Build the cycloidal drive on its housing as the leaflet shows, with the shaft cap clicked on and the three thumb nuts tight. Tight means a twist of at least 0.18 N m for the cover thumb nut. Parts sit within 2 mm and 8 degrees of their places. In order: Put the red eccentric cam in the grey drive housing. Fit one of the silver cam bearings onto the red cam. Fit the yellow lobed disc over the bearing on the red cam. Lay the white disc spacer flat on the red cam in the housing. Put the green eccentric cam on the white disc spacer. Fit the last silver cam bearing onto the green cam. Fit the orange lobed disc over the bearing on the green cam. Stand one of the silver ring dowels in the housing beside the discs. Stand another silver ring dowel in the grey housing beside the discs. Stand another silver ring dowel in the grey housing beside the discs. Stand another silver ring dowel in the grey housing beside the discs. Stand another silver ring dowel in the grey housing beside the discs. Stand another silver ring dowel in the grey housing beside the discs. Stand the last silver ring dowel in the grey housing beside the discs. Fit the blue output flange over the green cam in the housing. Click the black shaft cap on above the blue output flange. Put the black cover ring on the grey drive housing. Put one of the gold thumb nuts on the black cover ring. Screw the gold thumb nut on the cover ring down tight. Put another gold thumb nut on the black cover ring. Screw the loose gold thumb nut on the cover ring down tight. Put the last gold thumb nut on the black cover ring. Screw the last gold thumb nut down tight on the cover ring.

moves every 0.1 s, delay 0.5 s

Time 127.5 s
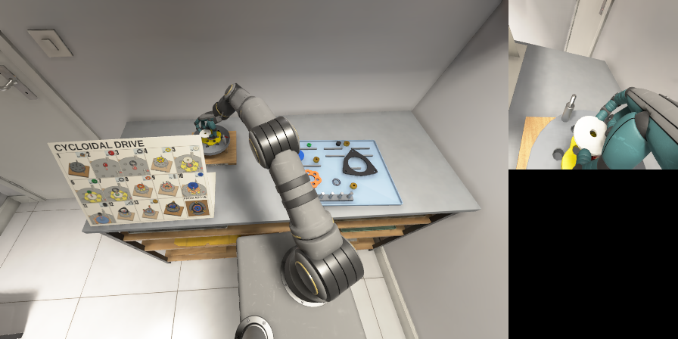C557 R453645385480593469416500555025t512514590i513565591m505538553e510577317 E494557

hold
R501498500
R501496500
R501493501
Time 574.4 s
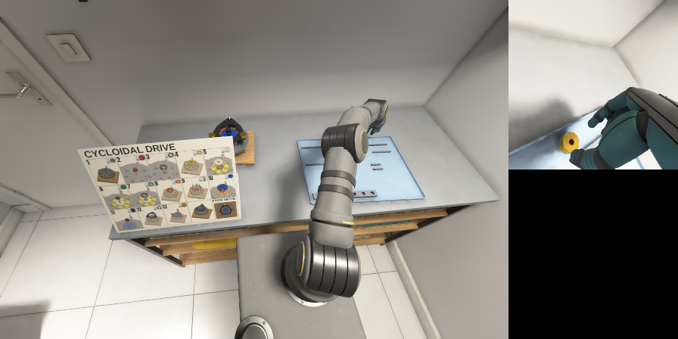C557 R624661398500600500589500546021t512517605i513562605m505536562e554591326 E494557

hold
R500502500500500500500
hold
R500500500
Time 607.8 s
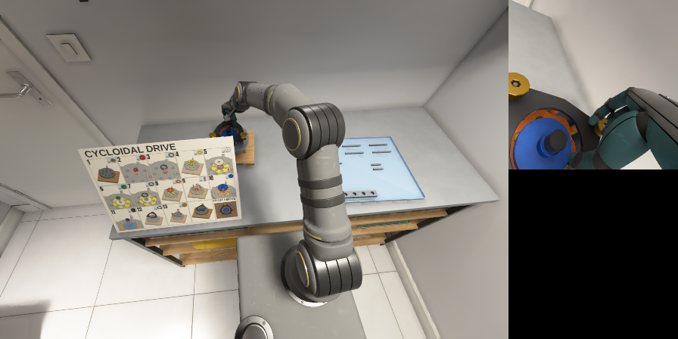C557 R479641398500600500440500580027t513513604i514568605m505536562e528566312 E494557

Ri498497499
Ri498496499
Rt500501500i499499499
R500499501500500500500i500499500
R496499501500498499500t500507500i500493500m500500499
R492499504499492499500t501516497i501484498m500500498
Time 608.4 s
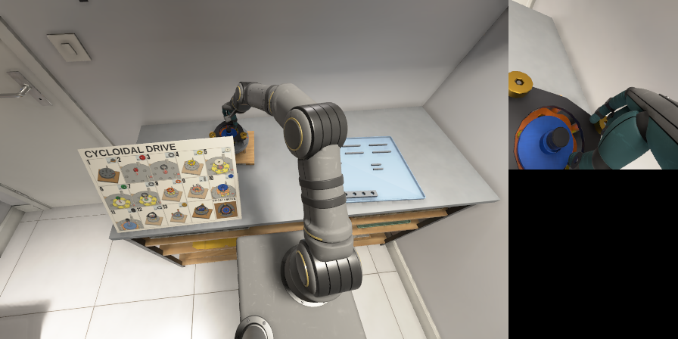C557 R479641397500600500440500580028t513513604i513570606m505536562e528565312 E494557

R490500508499485499500t502525494i502475495m500500497
R492500514500480500500t500494501i500503501m500500501
R495500518500477501500i499511502
R500500520500478501500t499483503
R503500518500480501500
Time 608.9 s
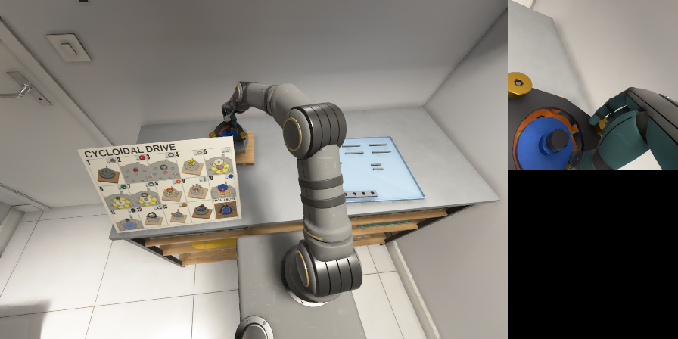C557 R478641397500600500439500579022t513516604i513565605m505536562e528565312 E494557

R504500515500484501500
R505500511500488501500
R504500507
hold
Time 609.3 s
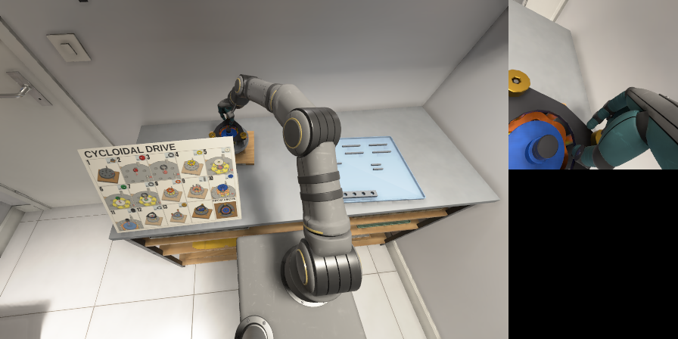C557 R475641401501600500423501564019t513518605i513562605m505536562e529572317 E494557

R501500501
hold
hold
R500500500501500500500t500506500i500495500
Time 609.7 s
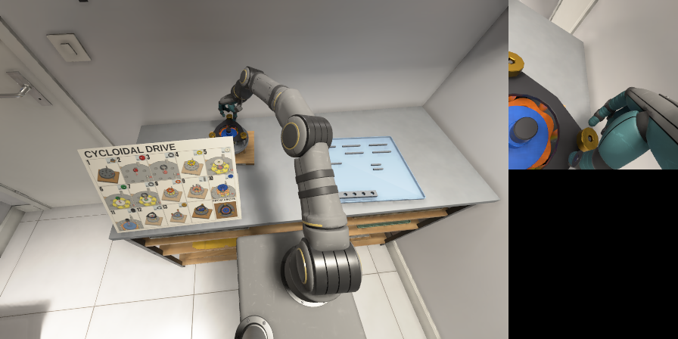C557 R477641406500600499413500549025t513514605i513565605m505536562e530582324 E494557

R500500499
Ri500495500
R501499499500501500500t500505500i500495500
R501499500500506500500t500504500i500495500
R501499500500513500500t500504500i500495500
R501499500500518500500t500505500i500495500
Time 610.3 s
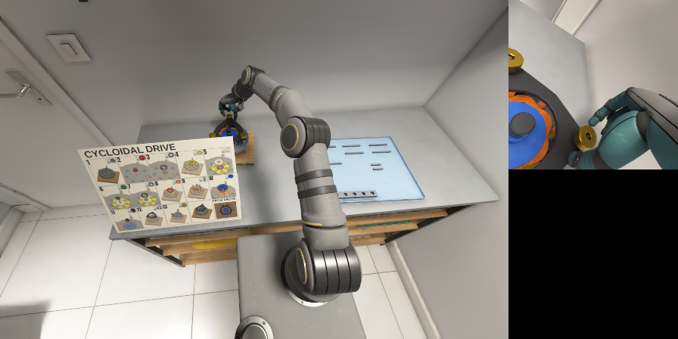C557 R477641407500600500412500548024t513514605i513564605m505536562e530584325 E494557

R501499499500521500500t500506498i500494498
R501500500500522500500t503520493i503481493m500500498
R501500500500522500500t504531486i505470485m500500497
R501499500500522500500t506534484i506468483
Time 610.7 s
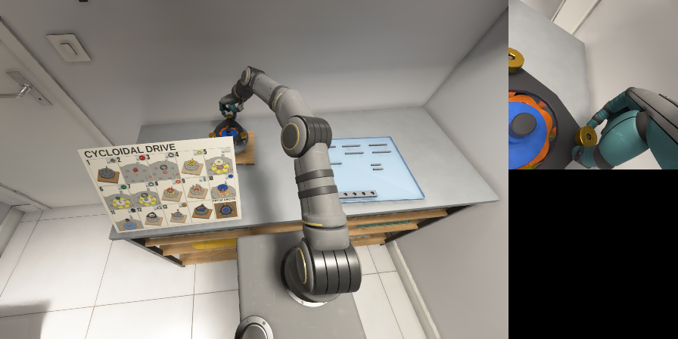C557 R477641406500600500413500550014t513521605i513557605m505536562e530583324 E494557

R501499500501522500500i505468483m500500497
R501499500501522500500m500500497
R501499500501521500500t508533484
R501499500500517500500t509533484m500500497
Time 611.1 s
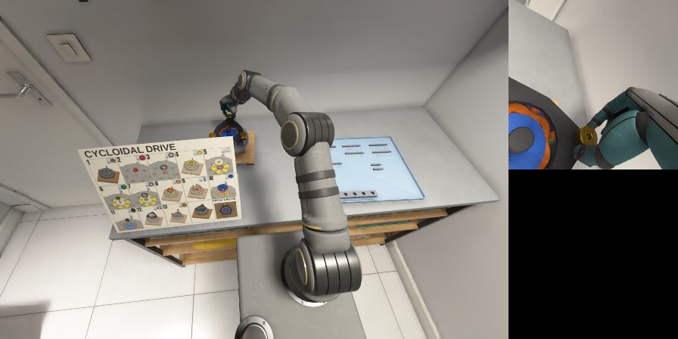C557 R477642406500600500425500567011t511523604i513555605m505536562e529577321 E494557

R501499500500513500500
R502499500500510500500
R502499500500508500500t510533484m500500498
R501499500500507500500
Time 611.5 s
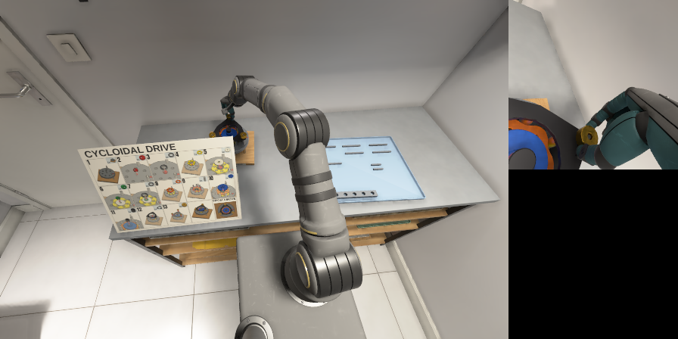C557 R477642406500600500444500583009t509524604i514555605m506536558e524573317 E494557

R501499500500507500500
R501499500500508500500
R501499500500508500500t511533484m500501499
R501498500500508500500
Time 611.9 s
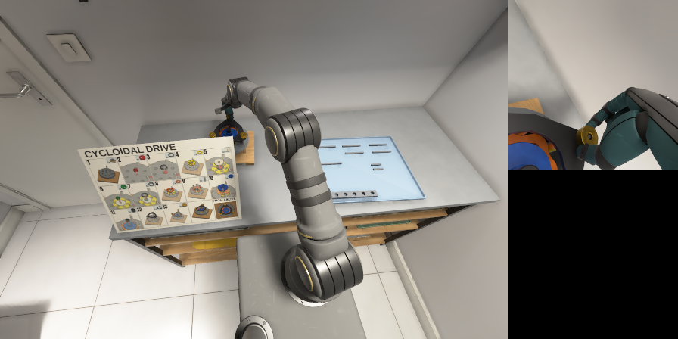C557 R477642406500600500459500591009t509524604i514555605m506536555e519571314 E494557

R501499500500499500500
hold
hold
hold
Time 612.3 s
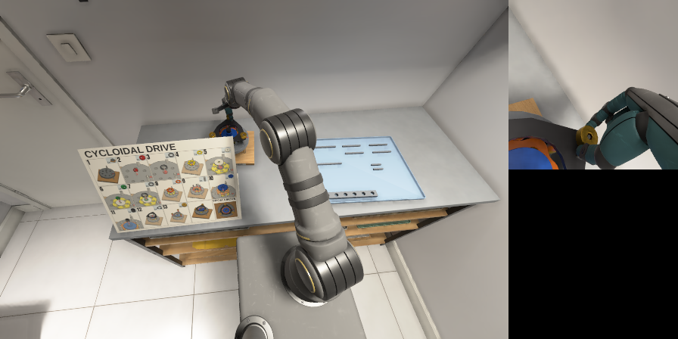C557 R477642406500600500466500594009t509524604i514555605m506536554e517571313 E494557

hold
R501499500500506500500t511534484
R501499500500512500500
R500499500500517500500
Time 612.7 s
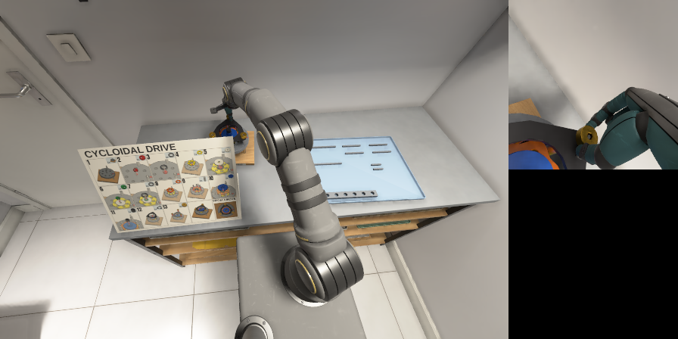C557 R477642406500600500468500595010t510524604i514555605m506537553e516571313 E494557

R500499500500518500500
R500499500500518500500
R500499500500518500500
R500499500501518500500t512534483i505469484
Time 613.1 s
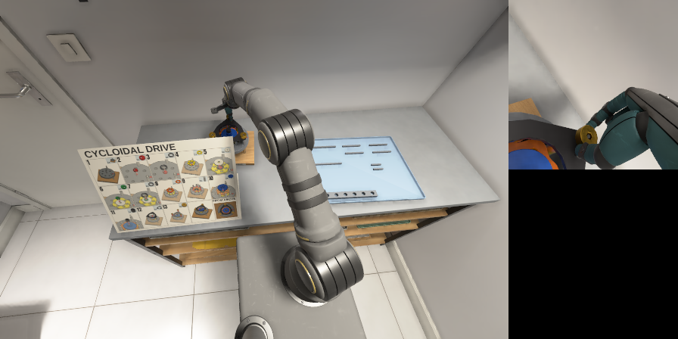C557 R477642406500600500469500595010t511524604i514555605m506537553e516571313 E494557

R501499500501518500500
R501499500501513500500
R501499500500508500500
hold
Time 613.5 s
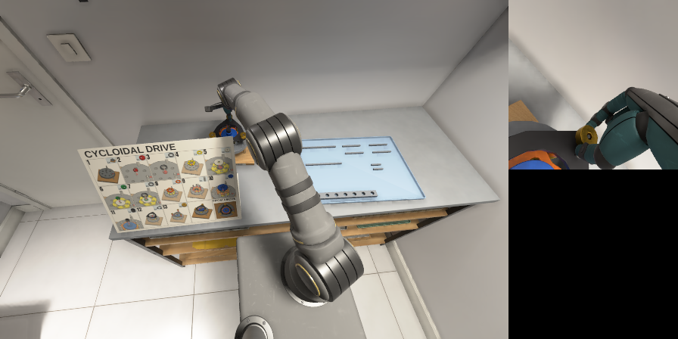C557 R477642406500600500488500599010t510524604i514554605m506537553e511572311 E494557

Rt514534483
hold
hold
R501499500500508500500
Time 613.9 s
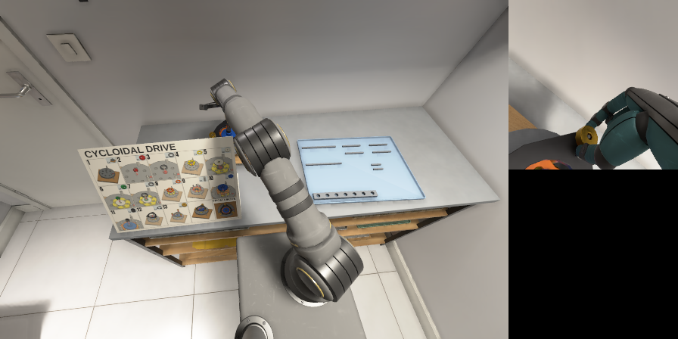C557 R477642406500600501505499600010t510524604i514555605m506537553e506574309 E494557

R501499500500513500500t515534482
R501499500500513500500
hold
R502499500500504500500t509532483
R503498497t493516492i506471484
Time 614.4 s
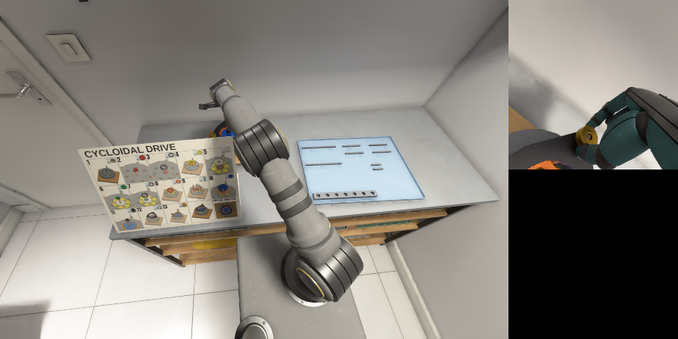C557 R477642406500600500506500600010t510524604i514555605m506537553e505574309 E494557

Rt492502502i504480488
Ri504481489
Rt493502501i504480488
hold
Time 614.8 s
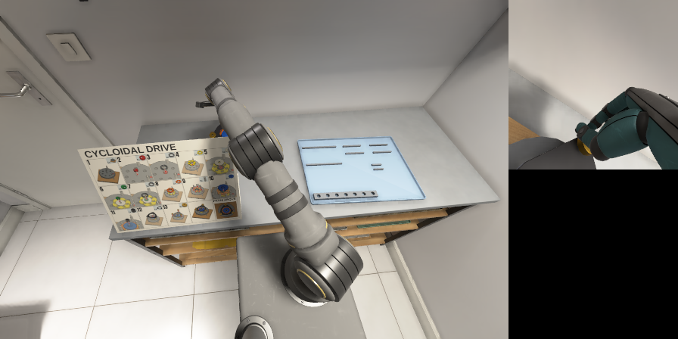C557 R475641406500600500517499599000t525548594i514545602m506537553e502576308 E494557

hold
Rt493502499
hold
R501498499500500500500
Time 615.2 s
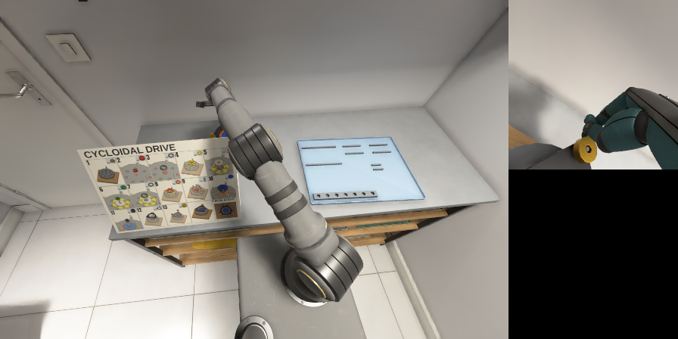C557 R475641406500600500518500598000t523553593i515541601m506537553e501576308 E494557

hold
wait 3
Rt495500500i504484490m500500501
Rt493488506i501498498m500500503
Rt491472510i499515503m500499508
